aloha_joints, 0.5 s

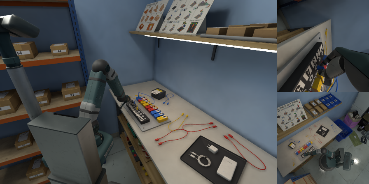R joints 7 27 126 -27 -56, 605 -90 64, 39 -55 -74, 83 56 1, 0, tips 11 39 123, 15 60 125, 7 45 62. Torso joints 603. Base. Camera -438 -438 742, 86 25 -45, 26 -96 -3
[0.128, 0.464, 2.202, -0.477, -0.980, 0.00, 0.011, 0.039, 0.123, 0.015, 0.060, 0.125, 0.007, 0.045, 0.062, 0.603, 0.000, 0.000, 0.000]

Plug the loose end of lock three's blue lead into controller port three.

[0.128, 0.477, 2.208, -0.480, -0.981, 0.00, 0.018, 0.063, 0.112, 0.021, 0.033, 0.112, 0.007, 0.045, 0.063, 0.602, 0.000, 0.000, 0.000]
